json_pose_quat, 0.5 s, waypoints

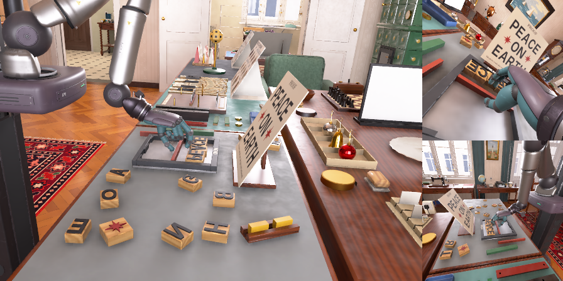R 452 71 33, 36 0 -93, 93 -1 36, 36, tips 15 22 124, 24 72 125, 7 72 125, -10 40 66, -22 40 58. Base. Camera 579 -901 434, -3 93 -36, 100 5 5
{"arm": {"position": [0.452, 0.071, 0.033], "rotation": [0.129, 0.698, 0.692, 0.132], "gripper": 0.036, "thumb": [0.015, 0.022, 0.124], "index": [0.024, 0.072, 0.125], "middle": [0.007, 0.072, 0.125], "ring": [-0.010, 0.040, 0.066], "little": [-0.022, 0.040, 0.058]}, "base": [0.000, 0.000, 0.000]}

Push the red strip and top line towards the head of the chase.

{"arm": {"position": [0.461, 0.070, 0.038], "rotation": [0.151, 0.693, 0.688, 0.152], "gripper": 0.047, "thumb": [0.015, 0.016, 0.124], "index": [0.024, 0.078, 0.125], "middle": [0.007, 0.078, 0.125], "ring": [-0.010, 0.040, 0.065], "little": [-0.021, 0.039, 0.059]}}
